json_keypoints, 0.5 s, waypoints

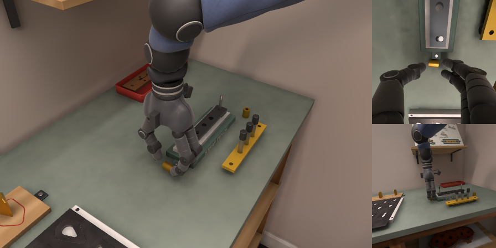R 708 -119 900, -1 -1 -100, -95 -30 1, 37, tips 0 -30 177, 15 29 178, -15 29 178. Base. Camera 297 172 1403, 60 -50 -62, -61 -79 4
{"arm": {"points": [708.8, -118.8, 1019.6, 734.6, -110.9, 899.3, 680.5, -128.1, 900.0], "thumb": [0.0, -30.4, 176.5], "index": [15.2, 28.9, 178.0], "middle": [-15.2, 28.8, 177.9]}, "base": [0.0, 0.0, 0.000]}

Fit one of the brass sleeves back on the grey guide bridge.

{"arm": {"points": [708.9, -119.2, 1004.0, 727.8, -113.4, 883.6, 686.0, -126.6, 884.4], "thumb": [0.0, -22.7, 176.5], "index": [15.2, 21.5, 178.0], "middle": [-15.2, 21.4, 177.9]}, "base": [0.1, 0.0, 0.000]}
